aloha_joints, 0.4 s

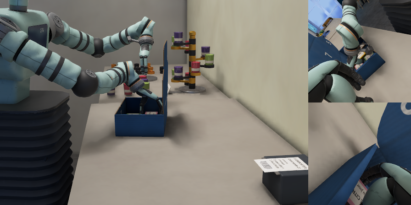R joints 67 0 -63 70 48 -106 104, 507 110 20, 1 -14 -99, 100 5 0, 56, tips 13 5 105, 18 74 105, 4 74 105. L joints 38 60 -10 102 132 -113 -13, 459 293 167, 0 7 -100, -11 99 7, 24, tips 13 -21 105, 17 -58 105, 4 -58 105. Torso joints 227. Base. Camera 669 -1426 464, -9 96 -25, 100 9 -2
[0.663, 1.055, -0.181, 1.772, 2.307, -1.971, -0.219, 0.30, 0.013, -0.021, 0.105, 0.017, -0.058, 0.105, 0.004, -0.058, 0.105, 1.165, -0.002, -1.106, 1.222, 0.831, -1.854, 1.815, 0.69, 0.013, 0.005, 0.105, 0.018, 0.074, 0.105, 0.004, 0.074, 0.105, 0.227, 0.000, 0.000, 0.000]

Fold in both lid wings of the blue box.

[0.664, 1.055, -0.181, 1.772, 2.307, -1.971, -0.219, 0.30, 0.013, -0.021, 0.105, 0.017, -0.058, 0.105, 0.004, -0.058, 0.106, 1.165, 0.000, -1.101, 1.230, 0.835, -1.863, 1.816, 0.72, 0.013, 0.003, 0.105, 0.018, 0.075, 0.105, 0.004, 0.075, 0.105, 0.227, 0.000, 0.000, 0.000]
